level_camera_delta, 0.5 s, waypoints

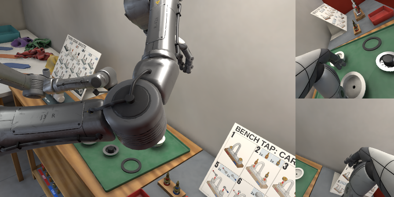R 80 353 769, 0 100 0, 89 0 47, 104, tips 9 -10 133, 25 112 135, 7 113 135, -11 113 131. L -74 753 1033, 1 100 -1, -87 1 50, 96, tips 9 5 134, 26 -107 135, 7 -107 135, -11 -43 71. Base. Camera 843, 3 51 86, 100 -5 0

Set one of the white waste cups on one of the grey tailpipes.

R500500500500500500500 L506543503500499500499t500500500i500501500m500500500r500500500
